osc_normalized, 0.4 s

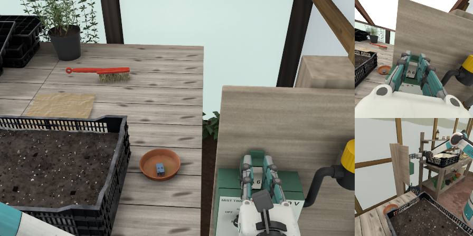R 762 -370 446, 62 78 -5, 78 -62 1, 24. Camera 385 -657 928, 44 65 -62, 83 -56 -1

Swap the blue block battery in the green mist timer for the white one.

[0.048, -0.003, -0.021, 0.058, -0.024, 0.008, 1.00]
